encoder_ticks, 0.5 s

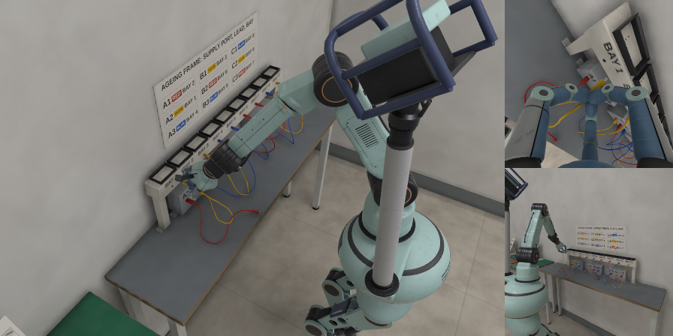R joints -29 20 112 109 -23 -27, 529 206 207, 60 -3 -80, 35 -89 30, 0, tips 0 -6 133, 6 5 130, -7 8 134. Torso joints 278. Base. Camera -101 924 1178, 36 -63 -69, -87 -49 0
1720,2271,3326,3292,1789,1745,0,0,-6,133,6,5,130,-7,8,134,278,0,0,2048

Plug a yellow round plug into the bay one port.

1740,2332,3293,3216,1831,1783,0,0,5,125,-3,-2,123,7,-4,121,278,0,0,2048
